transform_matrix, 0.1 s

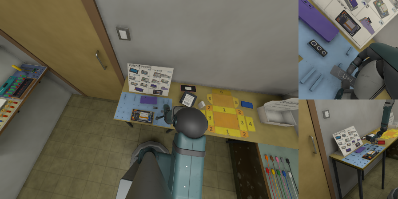R 17 521 39, 1 0 -100, -6 100 0, 8, tips 17 29 106, 18 61 108, 6 43 71. Base. Head 100 66. Camera -71 232 908, -7 40 -91, 98 18 0
matrix: -0.998 -0.062 0.007 0.017 -0.062 0.998 0.000 0.521 -0.007 -0.001 -1.000 0.039; gripper: 0.008; thumb: 0.017 0.029 0.106; index: 0.018 0.061 0.108; middle: 0.006 0.043 0.071
base: 0.000 0.000 0.000
head: 1.752 1.151

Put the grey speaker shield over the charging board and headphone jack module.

matrix: -0.998 -0.063 0.003 0.019 -0.063 0.998 0.000 0.521 -0.003 -0.001 -1.000 0.039; gripper: 0.006; thumb: 0.017 0.030 0.106; index: 0.018 0.058 0.107; middle: 0.006 0.043 0.070
base: -0.010 0.000 0.000
head: 1.749 1.150
